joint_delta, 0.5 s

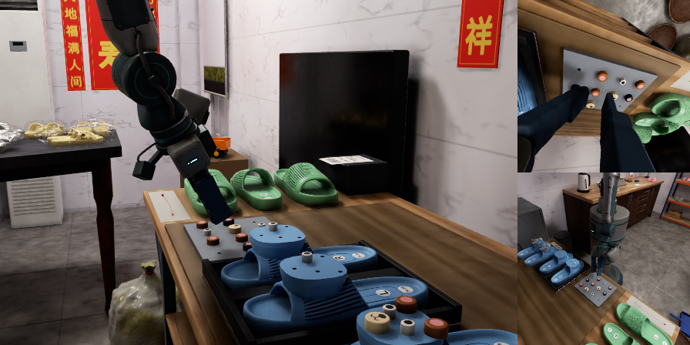R joints -63 46 116 28 -13 9, 325 519 84, 32 39 -87, -47 86 21, 25. Torso joints 264. Camera 489 -287 322, -11 97 -22, 99 11 0

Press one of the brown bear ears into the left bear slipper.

R485540511423402559500
